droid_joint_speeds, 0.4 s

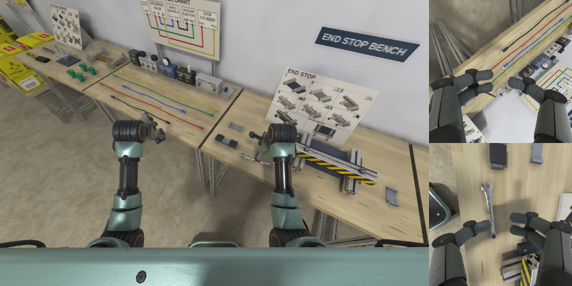R joints 9 -6 107 -5 -94 23, 534 -208 952, 37 2 -93, 84 -42 33, 29, tips 0 -23 130, 12 22 131, -12 22 131. L joints 9 2 115 0 -79 -149, 592 250 1037, 70 2 -72, 61 50 61, 23, tips 0 21 130, 12 -19 131, -12 -19 130. Torso joints 820. Base. Head 0 54. Camera 125 -1 1572, 58 0 -81, 0 -100 0

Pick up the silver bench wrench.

[0.47, 0.04, -0.85, 0.01, -0.39, 0.05, 0.77, 0.000, 0.000, 0.000, 0.000, 0.000, 0.000, 0.000, 0.000, 0.000, -0.01, 0.00, 0.02, 0.00, 0.00, 0.00, 0.82, 0.000, 0.000, 0.000, 0.000, 0.000, 0.000, 0.000, 0.000, 0.000, 0.000, 0.000, 0.000, 0.000, 0.00, 0.00]
